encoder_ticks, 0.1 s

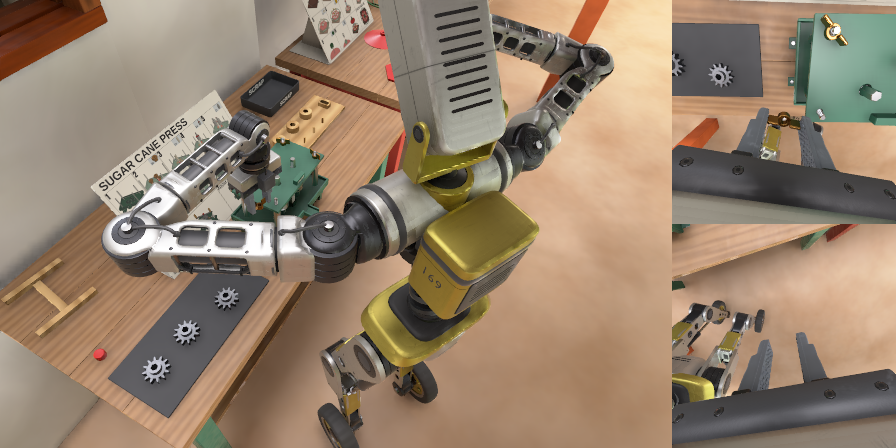R joints 132 77 -114 123 -73 100 20, 331 -320 307, 0 0 -100, 43 -90 0, 30. L joints 89 60 -83 129 -87 95 84, 338 212 227, 0 0 -100, 27 -96 0, 37. Torso joints 454. Base. Camera -267 455 975, 49 -38 -79, -56 -83 5
3552,2924,756,3447,1216,3184,2273,30,3058,2735,1107,3514,1061,3133,3005,37,454,0,0,2048

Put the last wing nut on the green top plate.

3552,2923,756,3447,1217,3184,2273,30,3060,2645,1110,3485,1061,3137,3067,0,454,0,0,2048
